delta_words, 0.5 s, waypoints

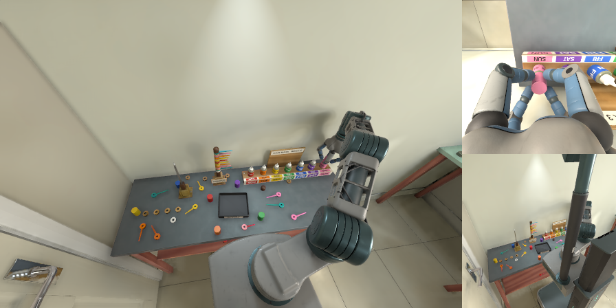R 539 686 596, 0 100 0, -80 0 61, 32, tips 0 -23 155, 24 0 157, 0 28 157, -26 0 157. Base. Camera 788, 0 73 68, 100 0 0

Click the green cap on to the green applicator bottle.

R up 4 tipaway 0 open 8t500494503i504500500m500502500r498500500 B500500500
